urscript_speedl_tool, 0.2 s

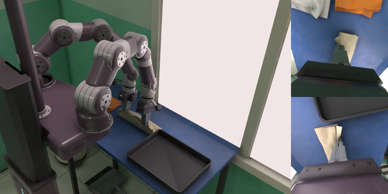R 12 987 1178, -6 99 -12, -68 -13 -72, 2. L -91 984 1278, -13 99 -5, 67 13 73, 2. Base. Camera 1041, 1 58 82, 100 -1 0

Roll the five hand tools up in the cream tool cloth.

speedl(in_tool([0.000, -0.003, -0.001, -0.02, 0.00, 0.00]), a=5) # right
rq_move(255) # right
speedl(in_tool([0.000, 0.006, 0.001, 0.00, 0.00, 0.00]), a=5) # left
rq_move(255) # left
set_base([0.000, 0.000, 0.00])
